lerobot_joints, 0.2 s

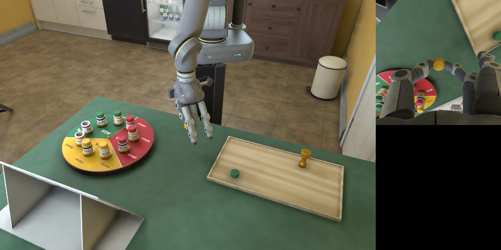R joints 7 26 -20 119 8 42 -69, 496 -187 120, 5 2 -100, 95 30 5, 21, tips 0 -23 174, 30 99 175, 0 22 177, -30 100 175. Torso joints 820. Base. Camera 1351 -338 769, -78 14 -60, 18 98 -1
{"j1.pos": 7.4, "j2.pos": 26.4, "j3.pos": -19.8, "j4.pos": 118.6, "j5.pos": 8.0, "j6.pos": 41.5, "j7.pos": -68.5, "grip.pos": 14, "thumb_x.pos": 0.0, "thumb_y.pos": -22.7, "thumb_z.pos": 174.5, "index_x.pos": 30.3, "index_y.pos": 99.2, "index_z.pos": 175.0, "middle_x.pos": 0.0, "middle_y.pos": 21.5, "middle_z.pos": 176.8, "ring_x.pos": -30.3, "ring_y.pos": 99.5, "ring_z.pos": 174.8, "t1.pos": 820.3, "forward.pos": 0.0, "left.pos": 0.0, "turn_left.pos": 0.0}

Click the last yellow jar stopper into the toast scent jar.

{"j1.pos": 11.6, "j2.pos": 28.3, "j3.pos": -21.9, "j4.pos": 116.0, "j5.pos": 9.0, "j6.pos": 42.9, "j7.pos": -73.2, "grip.pos": 4, "thumb_x.pos": 0.0, "thumb_y.pos": 15.6, "thumb_z.pos": 153.8, "index_x.pos": 30.3, "index_y.pos": 99.0, "index_z.pos": 175.1, "middle_x.pos": 0.0, "middle_y.pos": -34.5, "middle_z.pos": 138.8, "ring_x.pos": -30.3, "ring_y.pos": 99.3, "ring_z.pos": 174.9, "t1.pos": 820.4, "forward.pos": -0.2, "left.pos": 0.0, "turn_left.pos": 0.0}
